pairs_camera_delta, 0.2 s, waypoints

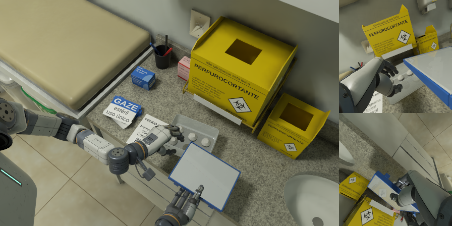R 90 230 813, 55 -70 45, 1 54 84, 3, tips 15 35 124, 20 54 125, 4 52 125, -12 50 121, -28 53 109. L 24 108 929, 57 29 77, -48 88 3, 31, tips 15 -24 124, 21 -70 125, 4 -70 125, -13 -71 122, -28 -73 110. Camera 926, 0 -55 -84

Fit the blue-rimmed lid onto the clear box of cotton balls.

R: position x=-2 y=-6 z=+3 rotation rx=-0.6 ry=-0.3 rz=-0.4 grip=-3 thumb thumb_x=-2 thumb_y=+19 thumb_z=-7 index index_x=+0 index_y=-11 index_z=-5 middle middle_x=+0 middle_y=-4 middle_z=-2 ring ring_x=+0 ring_y=-1 ring_z=+0 little little_x=+0 little_y=+0 little_z=+0 | L: position x=-15 y=-27 z=-9 rotation rx=+1.4 ry=+0.7 rz=+2.5 grip=+1 thumb thumb_x=+0 thumb_y=+0 thumb_z=+0 index index_x=+0 index_y=+0 index_z=+0 middle middle_x=+0 middle_y=-1 middle_z=+0 ring ring_x=+0 ring_y=+0 ring_z=+0 little little_x=+0 little_y=+0 little_z=+0
